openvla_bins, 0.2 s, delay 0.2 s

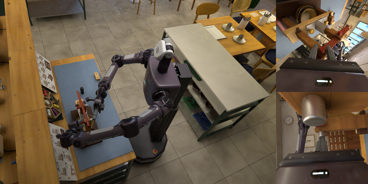R -294 176 1308, -11 78 -61, -13 60 79, 0. L -373 204 1273, 11 -30 95, -15 -95 -28, 30. Base. Camera 1490, 13 -60 -79

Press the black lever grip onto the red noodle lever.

139 121 135 128 128 128 0 126 131 114 128 128 128 70 128 128 128
